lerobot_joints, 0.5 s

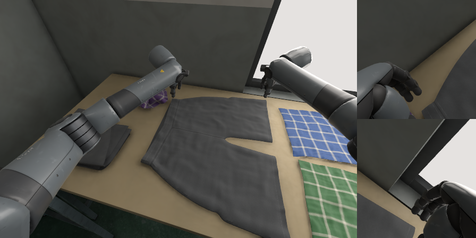R joints 67 49 -60 56 60 -57 36, 789 -344 849, -1 -1 -100, 98 -18 -1, 50, tips 17 14 123, 27 80 125, 6 80 124, -16 80 121. L joints 63 27 -47 68 41 -68 35, 758 76 848, 0 0 -100, -98 18 0, 50, tips 17 -13 124, 27 -80 125, 6 -80 125, -16 -80 121. Torso joints 528. Base. Head 5 45. Camera 131 7 1285, 70 6 -71, 9 -100 0
{"right_j1.pos": 67.4, "right_j2.pos": 49.0, "right_j3.pos": -59.9, "right_j4.pos": 56.4, "right_j5.pos": 59.8, "right_j6.pos": -56.9, "right_j7.pos": 36.0, "right_grip.pos": 52, "right_thumb_x.pos": 16.8, "right_thumb_y.pos": 13.8, "right_thumb_z.pos": 123.5, "right_index_x.pos": 26.6, "right_index_y.pos": 80.2, "right_index_z.pos": 124.8, "right_middle_x.pos": 5.6, "right_middle_y.pos": 80.1, "right_middle_z.pos": 124.3, "right_ring_x.pos": -15.6, "right_ring_y.pos": 80.4, "right_ring_z.pos": 121.0, "left_j1.pos": 63.2, "left_j2.pos": 27.0, "left_j3.pos": -46.9, "left_j4.pos": 67.6, "left_j5.pos": 41.1, "left_j6.pos": -67.6, "left_j7.pos": 35.0, "left_grip.pos": 52, "left_thumb_x.pos": 17.0, "left_thumb_y.pos": -13.3, "left_thumb_z.pos": 123.6, "left_index_x.pos": 26.5, "left_index_y.pos": -79.8, "left_index_z.pos": 124.7, "left_middle_x.pos": 5.6, "left_middle_y.pos": -80.0, "left_middle_z.pos": 124.6, "left_ring_x.pos": -15.6, "left_ring_y.pos": -80.5, "left_ring_z.pos": 121.0, "t1.pos": 528.1, "forward.pos": 0.0, "left.pos": 0.0, "turn_left.pos": 0.0, "pan.pos": 4.9, "tilt.pos": 45.0}

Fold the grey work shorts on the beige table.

{"right_j1.pos": 68.2, "right_j2.pos": 40.4, "right_j3.pos": -61.2, "right_j4.pos": 41.6, "right_j5.pos": 61.0, "right_j6.pos": -50.8, "right_j7.pos": 30.2, "right_grip.pos": 52, "right_thumb_x.pos": 16.9, "right_thumb_y.pos": 13.9, "right_thumb_z.pos": 123.6, "right_index_x.pos": 26.6, "right_index_y.pos": 80.0, "right_index_z.pos": 124.1, "right_middle_x.pos": 5.6, "right_middle_y.pos": 80.0, "right_middle_z.pos": 124.1, "right_ring_x.pos": -16.0, "right_ring_y.pos": 79.8, "right_ring_z.pos": 121.0, "left_j1.pos": 63.1, "left_j2.pos": 22.6, "left_j3.pos": -48.9, "left_j4.pos": 58.1, "left_j5.pos": 40.3, "left_j6.pos": -60.8, "left_j7.pos": 33.0, "left_grip.pos": 53, "left_thumb_x.pos": 17.3, "left_thumb_y.pos": -12.9, "left_thumb_z.pos": 123.8, "left_index_x.pos": 26.3, "left_index_y.pos": -79.5, "left_index_z.pos": 124.6, "left_middle_x.pos": 5.6, "left_middle_y.pos": -79.9, "left_middle_z.pos": 123.9, "left_ring_x.pos": -16.0, "left_ring_y.pos": -80.5, "left_ring_z.pos": 120.9, "t1.pos": 528.1, "forward.pos": 0.0, "left.pos": 0.0, "turn_left.pos": 0.0, "pan.pos": 5.0, "tilt.pos": 45.0}
